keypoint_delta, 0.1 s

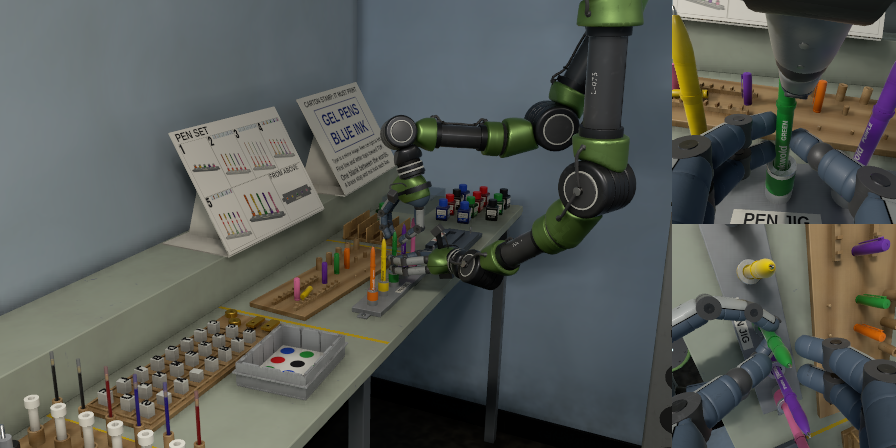R 137 558 1691, -25 96 15, -80 -29 53, 17, tips 0 -17 145, 12 16 147, -12 17 146. L 137 621 1686, -88 18 44, 45 0 89, 7, tips 0 12 146, 12 -12 147, -12 -12 146. Base. Camera 1545, 0 30 95, 100 0 0

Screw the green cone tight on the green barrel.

R516505521466493483466489442t500500500i500499500m500500500 L500500500497500494503500506t500496499i500504499m500503499
